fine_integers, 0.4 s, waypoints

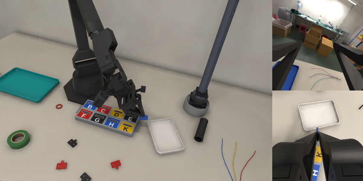R 195 -193 88, -3 57 -82, 94 30 18, 3. L 357 472 267, 99 -1 -13, 4 -94 33, 66. Camera 624 -124 565, -74 -17 -65, -30 95 9
19485,-19344,8786,-15267,-22192,-6711,280,35721,47230,26663,21767,3641,19008,6600

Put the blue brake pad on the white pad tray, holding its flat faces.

19109,-12089,6198,-12699,-23945,-7436,0,35728,47226,26686,21751,3643,19016,6600
